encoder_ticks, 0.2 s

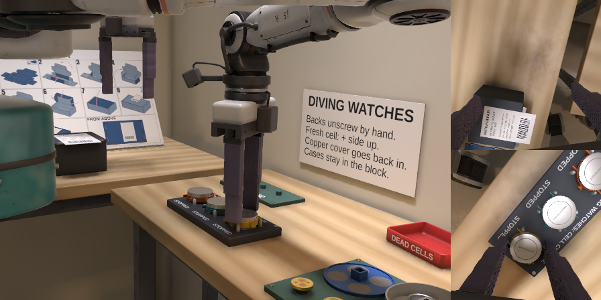R joints 94 52 -103 121 -93 81 147, 380 -205 42, 0 -1 -100, 98 22 0, 53. L joints 102 39 -90 82 98 -98 43, 526 234 180, 0 0 -100, 0 -100 0, 128. Torso joints 337. Base. Camera -191 -619 277, 77 61 -20, 62 -78 3
3121,2637,874,3426,991,2965,3718,53,3207,2496,1020,2981,3165,929,2541,128,337,0,0,2048

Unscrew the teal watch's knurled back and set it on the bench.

3139,2628,890,3424,1016,2984,3722,53,3207,2496,1020,2981,3165,929,2540,128,337,0,0,2048
